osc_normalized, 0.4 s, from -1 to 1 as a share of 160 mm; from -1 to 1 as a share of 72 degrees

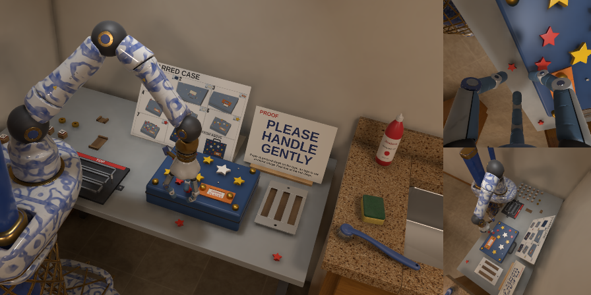R 158 -436 122, -3 2 -100, 50 -87 -3, 41, tips 0 -28 147, 26 16 148, -24 14 147. Base. Camera -899 -744 1215, 76 15 -63, 26 -96 9

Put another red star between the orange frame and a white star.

[-0.128, -0.020, -0.231, 0.003, -0.021, 0.482, 0.43, 0.000, 0.000, 0.000, -0.006, -0.006, -0.005, 0.000, 0.000, 0.000, 0.000, 0.000, 0.000]
